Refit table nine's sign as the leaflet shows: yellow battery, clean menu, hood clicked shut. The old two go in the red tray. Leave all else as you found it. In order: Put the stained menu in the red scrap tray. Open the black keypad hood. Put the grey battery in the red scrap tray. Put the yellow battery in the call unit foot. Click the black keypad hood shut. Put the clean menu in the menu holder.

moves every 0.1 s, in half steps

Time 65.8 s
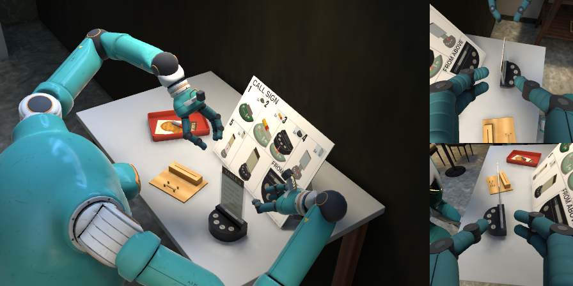C538 R533739495447553566578500563035t500474645i512525646m488526647e515746413 L496721533552574457429509430035t500527645i512475646m488475646e411689609

hold
hold
hold
R500500500
hold
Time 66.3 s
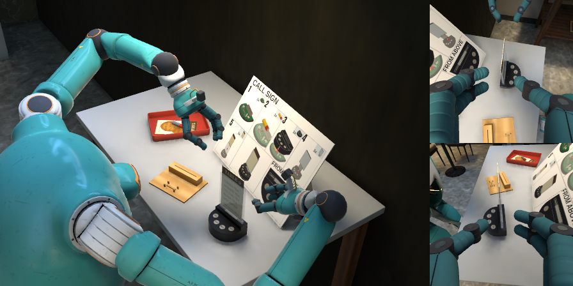C538 R533739495447553566578500563035t500474645i512525646m488526647e515746413 L496721533552574457429509430035t500527645i512475646m488475646e411689609

hold
hold
hold
hold
hold
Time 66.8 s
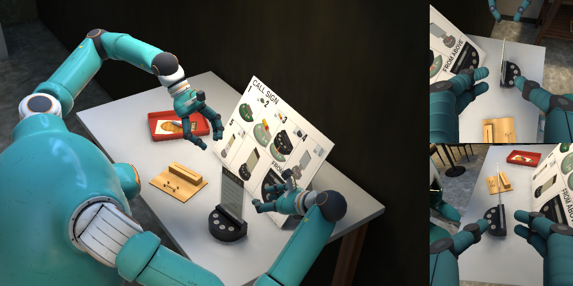C538 R533739495447553566578500563035t500474645i512525646m488526647e515746413 L496721533552574457429509430035t500527645i512475646m488475646e411689609

hold
hold
hold
hold
hold
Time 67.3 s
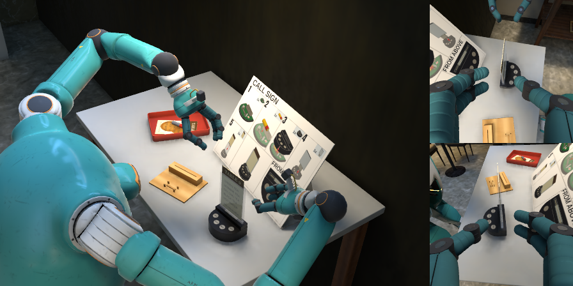C538 R533739495447553566578500563035t500474645i512525646m488526647e515746413 L496721533552574457429509430035t500527645i512475646m488475646e411689609

done
